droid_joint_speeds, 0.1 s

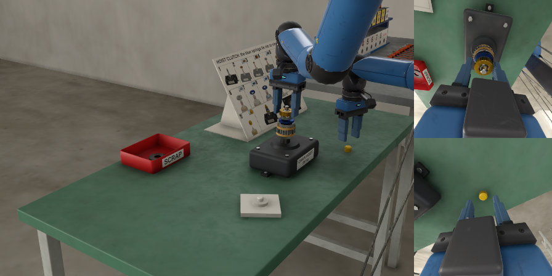R joints 1 15 70 0 -85 -1, 520 -224 56, 0 0 -100, 0 -100 0, 45. L joints -24 29 68 0 -97 -46, 564 1 168, 0 0 -100, -94 -35 0, 48. Torso joints 842. Base. Camera -528 917 650, 80 -47 -37, -51 -86 -1

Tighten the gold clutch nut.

[0.00, 0.00, 0.00, 0.00, 0.00, 0.00, 0.52, 0.00, 0.00, -0.01, 0.00, 0.00, 2.06, 0.49, 0.000, 0.000, 0.000, 0.00]
